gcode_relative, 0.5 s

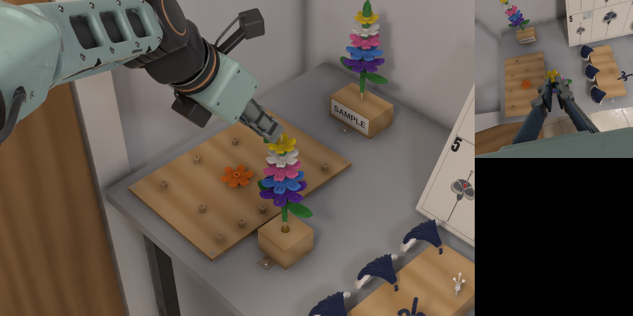R 560 -69 265, 55 -18 -81, -30 -95 1, 9. Base. Camera -152 -437 919, 65 38 -66, 46 -89 -6

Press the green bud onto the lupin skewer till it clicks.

G91 G1 X8.0 Y-1.4 Z-1.0 A0.0 B0.0 C0.0 S0.0
